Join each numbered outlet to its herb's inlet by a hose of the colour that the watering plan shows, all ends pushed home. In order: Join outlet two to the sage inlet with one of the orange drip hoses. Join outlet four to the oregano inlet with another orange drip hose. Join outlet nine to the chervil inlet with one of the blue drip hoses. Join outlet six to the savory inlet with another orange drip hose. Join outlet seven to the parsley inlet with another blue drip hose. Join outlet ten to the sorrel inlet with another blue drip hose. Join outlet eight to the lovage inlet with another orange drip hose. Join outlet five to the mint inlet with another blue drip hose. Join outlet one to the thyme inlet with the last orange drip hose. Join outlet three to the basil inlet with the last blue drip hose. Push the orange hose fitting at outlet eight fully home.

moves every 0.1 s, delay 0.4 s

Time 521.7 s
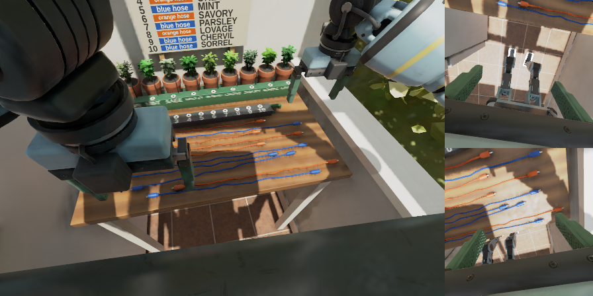C554 R557589353500600499599500511110e605556298 L469569279501600500599499510110e395537289

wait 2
R498500500500501501500
R494500500500502503500
R490500500500503504500
R487500499499504506500e499499501
R484499499499505508500e500497501
R481498499499506509500e499498501
R476497498498508511500e498500501
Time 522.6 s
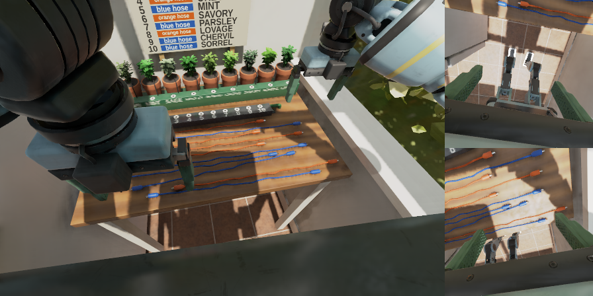C554 R556589353498600499600503509110e605557298 L469569279501600500599499510110e395537289

R472495498497510513500e498500501
R470494497496511514500e498500502
R467491497494512516500e498499502
R465488496492513517500e497499502
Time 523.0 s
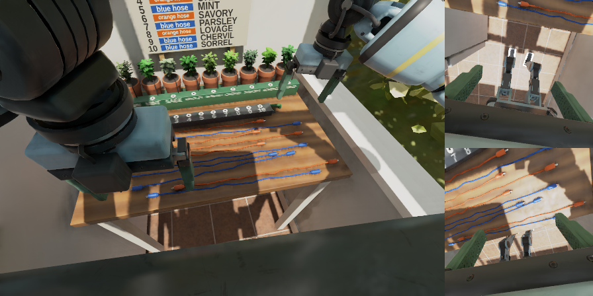C554 R548588353486599499599514501110e604556298 L469569279501600500599499510110e395537289

R463484495490515518500e497499501
R460481494488516519500e497500501
R459478494485517520500e497500502
R460474495482518521500e497500502
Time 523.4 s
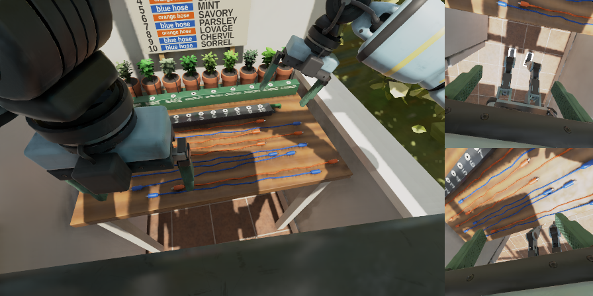C554 R534585352464593496592535482110e603556299 L469568279501600500599499510110e395537289

R461468496479519522500e498500501
R462463497476519523500e497499501
R465461498473519523500e497500502
R468457501469519523500e497500502
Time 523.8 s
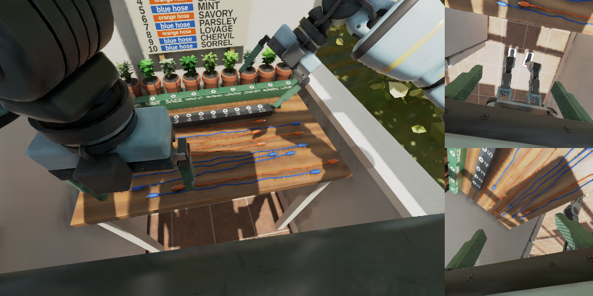C554 R517576350438578492571552452110e602555300 L469569279501600500599499510110e395537289

R471455503466518523500e496500503
R475451507463517523500e496499502
R479452511459516523500e495500502
R484453516456515523500e495500502
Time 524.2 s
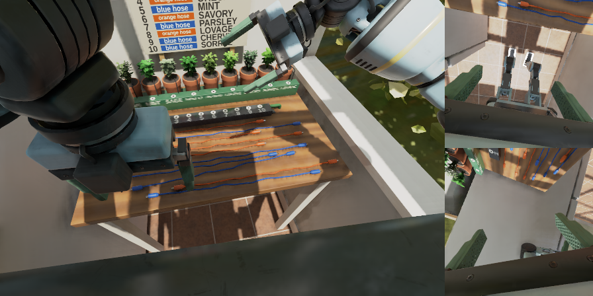C554 R501560349413549491534545418110e600555301 L469569279501600500599499510110e395537289

R489456520454513523500e495500503
R494459525452511524500e495500503
R499463529450510524500
R503469532449509524500
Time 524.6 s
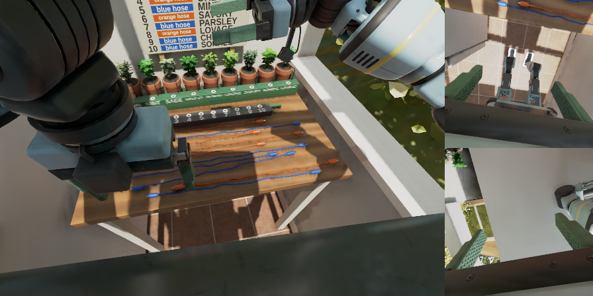C554 R491539353401512498502496400110e598554302 L469569279501600500599499510110e395537289

R505477535448507525500
R507485537447506526500
R509494538447506526500
R510502537447505526500
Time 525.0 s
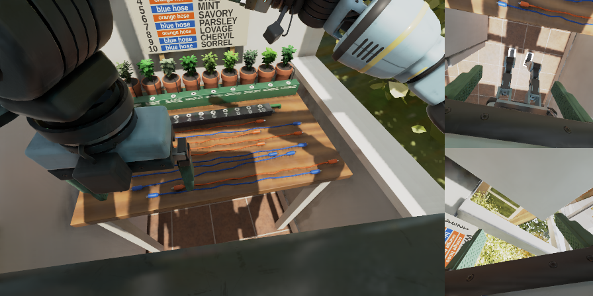C554 R489522365404481519500430428110e596553303 L469569279501600500599499510110e395537289

R510511536447505526500
R510519534447506526500
R510528531447508526500
R510535528448510525500e493496503
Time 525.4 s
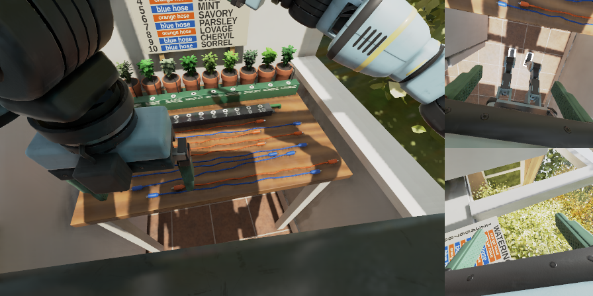C554 R493517381417471548532405497110e593554304 L469569279501600500599499510110e395537289

R509541523450511522500
R509542517453513518500e491491504
R510543512457515514500e490490504
R511540507461515509500e489488504
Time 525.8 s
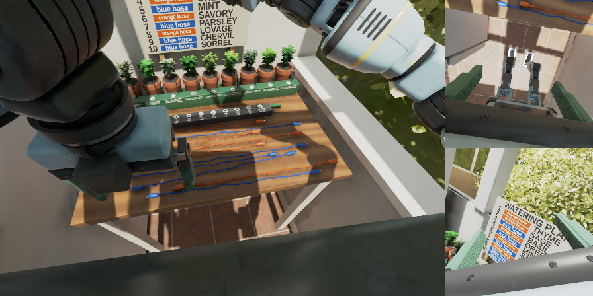C554 R497527395433489573567449553110e591553306 L469569279501600500599499510110e395537289

R513537503466515503500e488486504
R515533500470514498500e487485504
R516526497474513495500e487483503
R518519495477511493500e486482503
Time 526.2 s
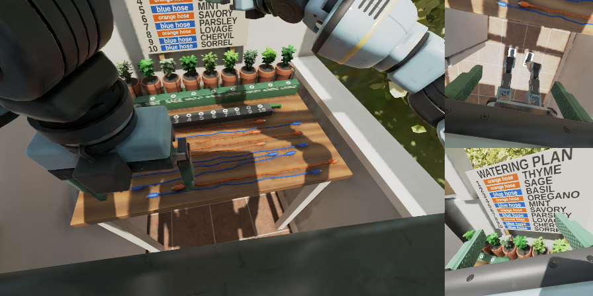C554 R502545401448526582585508552110e587550307 L469569279501600500599499510110e395537289

R519514493480509491500e487482502
R519509492482507489500e486481501
R518503491484505489500e485481501
R517498489485503490500e486481500
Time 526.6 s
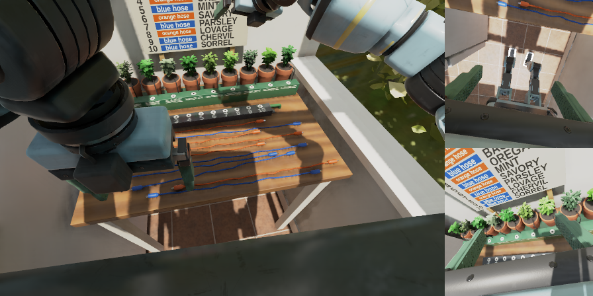C554 R508558401465560572594523526110e582543309 L469569279501600500599499510110e395537289

R517496488486502491500e488483499
R515494487488502492500e489484499
R514493488489502493500e490485498
R511491488490501494500e490487498
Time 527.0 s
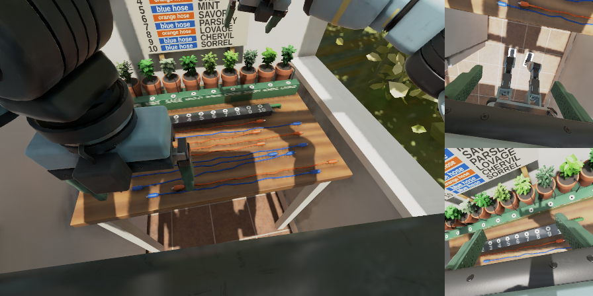C554 R516560397481581556598515512110e576535310 L469569279501600500599499510110e395537289

R510492489491500494500e491488497
R508491490493500495500
R507491491494500497500
R505494492495500498500
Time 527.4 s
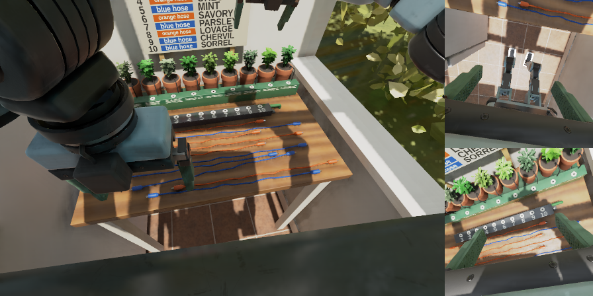C554 R523558391492591541600506507110e572528309 L469569279501600500599499510110e395537289

R504495494496500498500
R502497496
R501498498
R501499499499500500500
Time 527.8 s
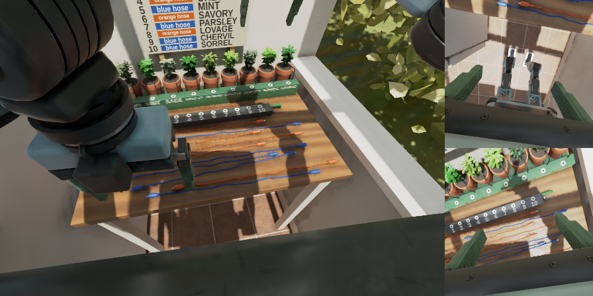C554 R526554387497595531600501507110e569524309 L469569279501600500599499510110e395537289

hold
hold
hold
B503497501
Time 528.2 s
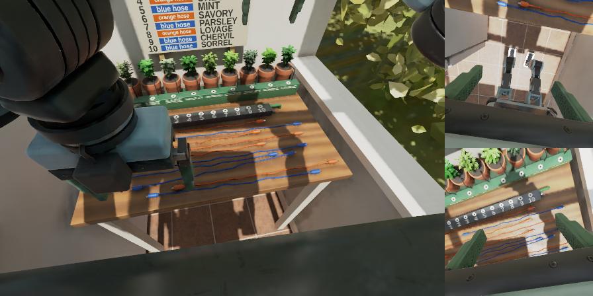C554 R527553385498596528600500507110e568523308 L469569279501600500599499510110e395537289

B508491503
B516484506
B523477508
B528472510
B531469511
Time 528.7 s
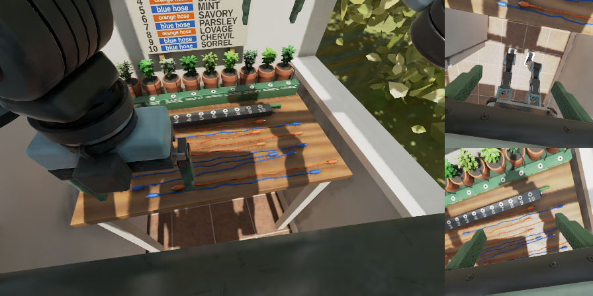C553 R527553385498596528600500507110e568523309 L469569279501600500599499510110e396537289

B532468511
B530469511
B527473510
B522478508
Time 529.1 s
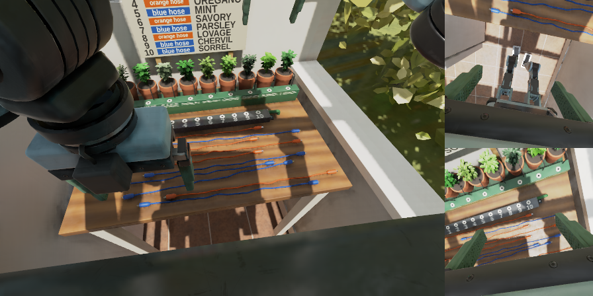C554 R527553385498596528600500507110e567523308 L469569279501600500599499510110e395537289

B515485505
B507493502
hold
hold
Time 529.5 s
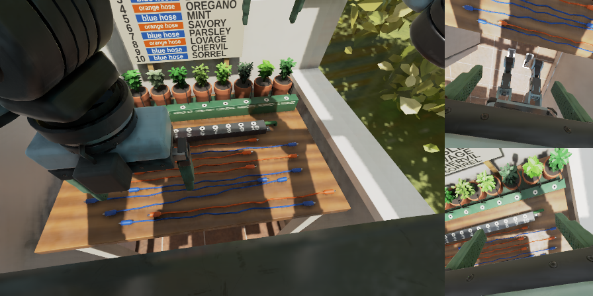C554 R527553385498596527600500507110e567523308 L469569279501600500599499510110e395537289

hold
hold
hold
hold
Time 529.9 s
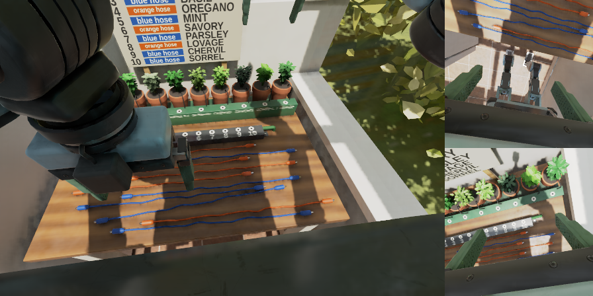C554 R527553385498596527600500507110e567523308 L469569279501600500599499510110e395537289

hold
hold
R500493500501500500500e498503501 L500495500e500494498
R500481499e493502500 L500486499501500500500e499483493
